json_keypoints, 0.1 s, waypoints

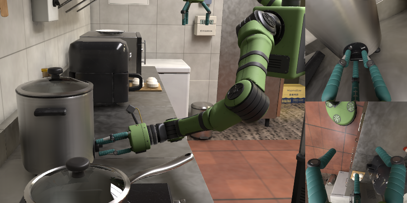R 407 70 1301, 0 0 -100, 0 100 0, 102. L 352 602 954, 63 76 -18, 77 -63 2, 32. Camera -398 1229 1362, 63 -73 -26, -75 -66 2
{"right": {"points": [407.0, 70.0, 1421.3, 407.1, 9.1, 1301.3, 407.0, 131.0, 1301.4]}, "left": {"points": [276.6, 511.4, 976.4, 372.0, 585.7, 954.7, 331.4, 619.0, 953.8]}}

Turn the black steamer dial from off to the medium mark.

{"right": {"points": [406.8, 70.0, 1421.3, 406.9, 9.0, 1301.3, 406.8, 131.0, 1301.3]}, "left": {"points": [276.8, 513.0, 977.5, 359.6, 596.5, 951.5, 346.0, 609.6, 958.2]}}
